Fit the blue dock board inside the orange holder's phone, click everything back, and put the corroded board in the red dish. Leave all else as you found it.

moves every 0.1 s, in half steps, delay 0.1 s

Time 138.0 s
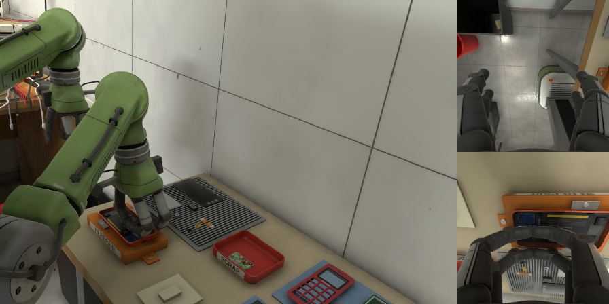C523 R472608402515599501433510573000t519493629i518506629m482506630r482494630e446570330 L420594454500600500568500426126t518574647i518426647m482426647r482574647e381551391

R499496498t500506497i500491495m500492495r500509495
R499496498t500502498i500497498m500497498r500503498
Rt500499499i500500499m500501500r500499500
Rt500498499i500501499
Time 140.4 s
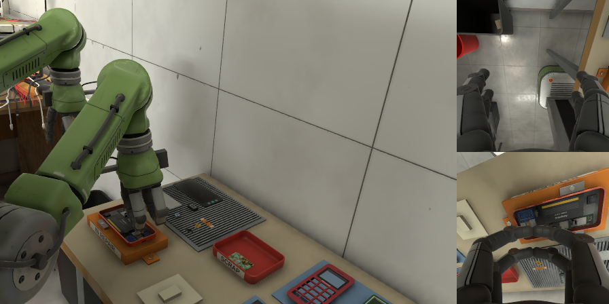C523 R473604401514599499458507591000t519493631i518507631m482507631r482493631e447567331 L420594455500600500567500426126t518574647i518426647m482426647r482574647e381550390

R501506496503520501500i500496498m500496498r500504498
hold
R499502498
R501506497
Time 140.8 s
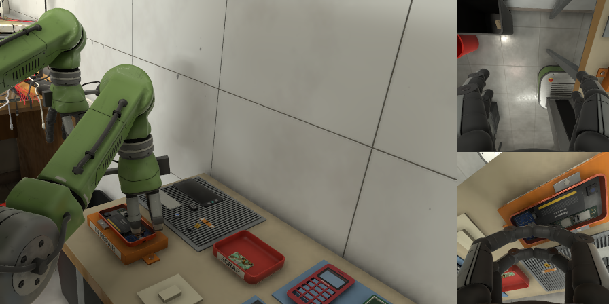C523 R473606400513599498470505595000t519494630i518506631m482506630r482494631e447568330 L420594455500600500568500426126t518574647i518426647m482426647r482574647e381550390

R501506497m500497498
R499506498t500501499
R499504498i500497498r500503498
R499504498
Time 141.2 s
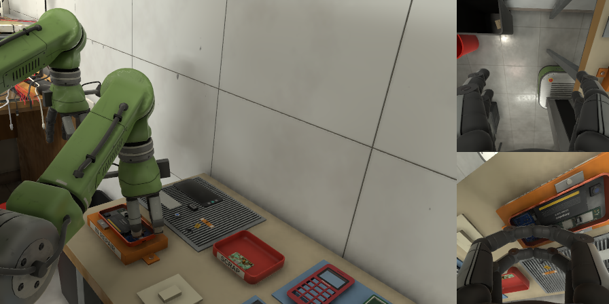C523 R473607400513599498470506595000t519493630i518506631m482506630r482494631e447569330 L420594455500600500568500426126t518574647i518426647m482426647r482574647e381550390

R499504498
R499506498t500502499i500496498m500496498r500504498
R499508498
R499508498
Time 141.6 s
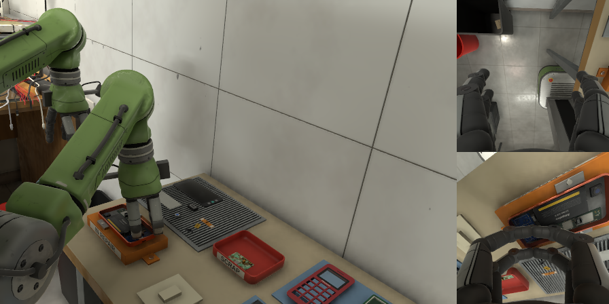C523 R473608400513599499470505595000t519493629i518506630m482506630r482494630e447569330 L420594454500600500568500426126t518574647i518426647m482426647r482574647e381550390

Rt500503500i500496499m500495498r500505498
hold
hold
R501510496
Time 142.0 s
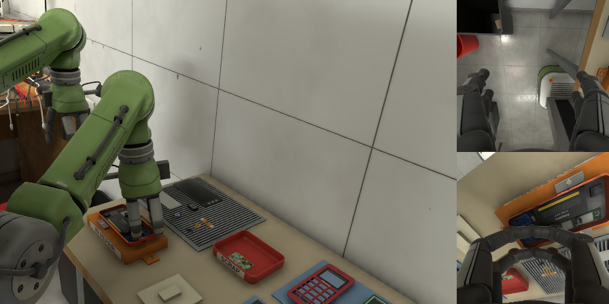C523 R473608401513599499470505595000t519493629i518505629m482506631r482494631e447569330 L420594454500600500568500426126t518574647i518426647m482426647r482574647e381550391

R501512496
hold
hold
R499504496
R499500496
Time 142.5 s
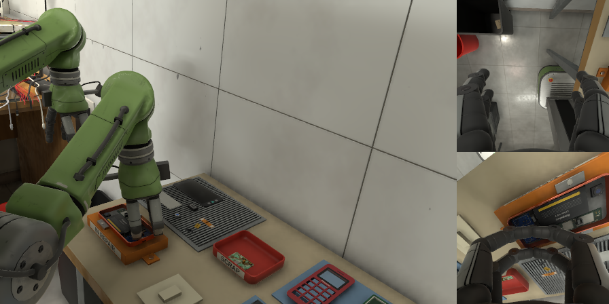C523 R473608401513599499470505595000t519494629i518505629m482506631r482494631e447570330 L420594454500600500568500426126t518574647i518426647m482426647r482574647e381550391

R499496498
R499494498
R499494496
hold
